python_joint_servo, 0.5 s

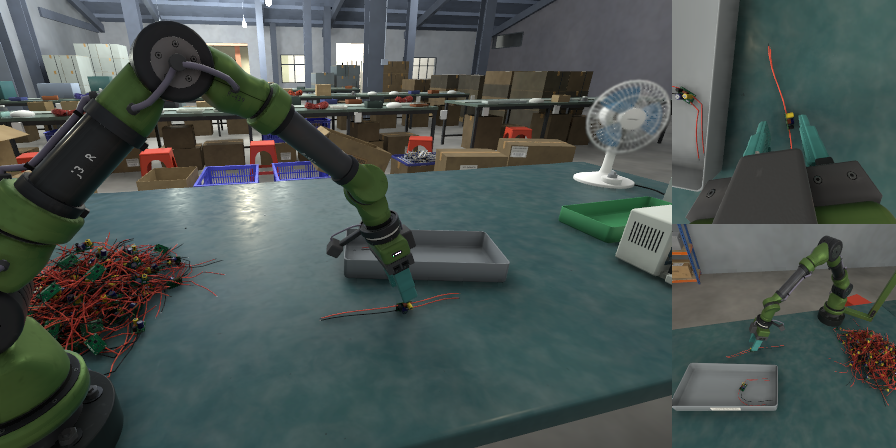R joints 26 40 -2 89 -19 35 16, 486 -271 806, 27 -25 -93, -69 -73 0, 42. Camera -55 -455 1175, 78 48 -40, 52 -85 0
arm.servo_j([0.447, 0.703, -0.030, 1.557, -0.328, 0.608, 0.272])
arm.gripper.move(0.042)

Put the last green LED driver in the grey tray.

arm.servo_j([0.432, 0.725, -0.049, 1.581, -0.324, 0.526, 0.311])
arm.gripper.move(0.039)
